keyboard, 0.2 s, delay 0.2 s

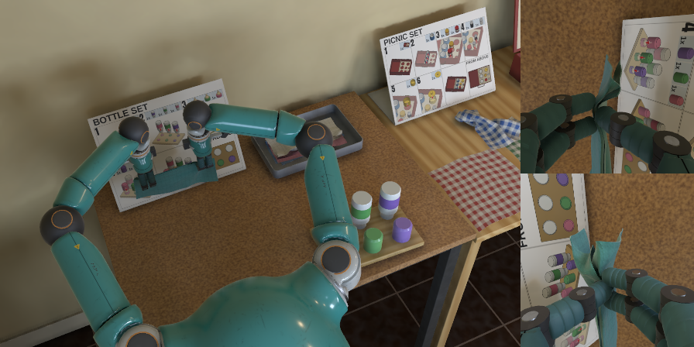R -236 1213 1190, -9 96 25, 37 26 -89, 0, tips 0 -5 141, 12 4 144, -12 3 145. L -390 1210 1136, -10 97 24, -36 -26 90, 0, tips 0 -2 142, 12 -18 145, -12 -15 145. Base. Camera 1405, -4 73 68, 100 6 0

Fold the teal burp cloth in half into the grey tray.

R> d3 r1 w4 L> d4 r1 w3
